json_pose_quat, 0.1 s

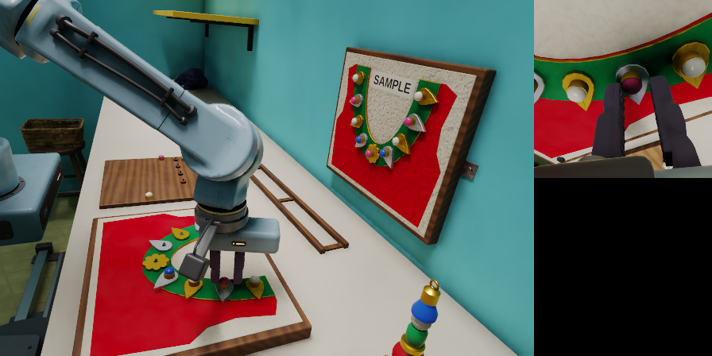R 472 -429 57, 1 2 -100, 94 -34 0, 20. Base. Camera 370 -805 385, 36 84 -41, 93 -36 8
{"arm": {"position": [0.472, -0.429, 0.057], "rotation": [0.004, -0.819, -0.574, -0.008], "gripper": 0.020}, "base": [0.000, 0.000, 0.000]}

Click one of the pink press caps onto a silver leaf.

{"arm": {"position": [0.472, -0.428, 0.063], "rotation": [0.004, -0.819, -0.574, -0.009], "gripper": 0.028}}
